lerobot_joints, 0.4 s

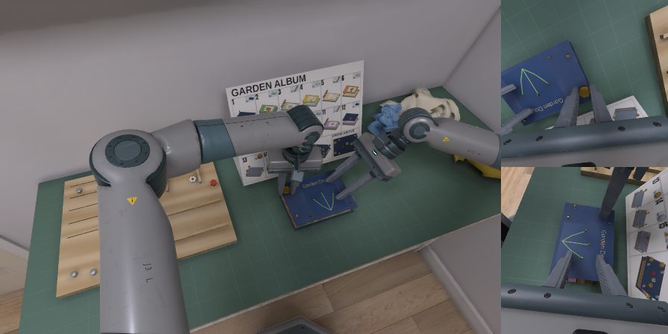R joints 62 63 -67 115 -78 67 -45, 518 -227 854, 0 58 -82, 100 0 0, 50. L joints 96 4 -102 91 95 -78 71, 557 -88 854, 0 0 -100, 27 96 0, 24. Torso joints 629. Base. Camera 223 143 1522, 54 -19 -82, -32 -95 1
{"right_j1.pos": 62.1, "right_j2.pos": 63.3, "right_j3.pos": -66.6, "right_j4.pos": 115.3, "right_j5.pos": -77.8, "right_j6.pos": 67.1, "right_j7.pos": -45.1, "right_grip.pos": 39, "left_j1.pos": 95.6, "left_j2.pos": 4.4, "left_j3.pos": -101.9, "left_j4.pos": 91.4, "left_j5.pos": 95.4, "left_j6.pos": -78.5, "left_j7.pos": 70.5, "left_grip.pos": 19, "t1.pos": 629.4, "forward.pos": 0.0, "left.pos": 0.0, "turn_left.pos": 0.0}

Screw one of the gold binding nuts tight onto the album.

{"right_j1.pos": 61.7, "right_j2.pos": 63.2, "right_j3.pos": -66.9, "right_j4.pos": 115.3, "right_j5.pos": -78.3, "right_j6.pos": 66.8, "right_j7.pos": -45.1, "right_grip.pos": 39, "left_j1.pos": 94.0, "left_j2.pos": 4.8, "left_j3.pos": -100.1, "left_j4.pos": 91.3, "left_j5.pos": 93.9, "left_j6.pos": -79.8, "left_j7.pos": 10.2, "left_grip.pos": 10, "t1.pos": 630.7, "forward.pos": 0.0, "left.pos": 0.0, "turn_left.pos": 0.0}
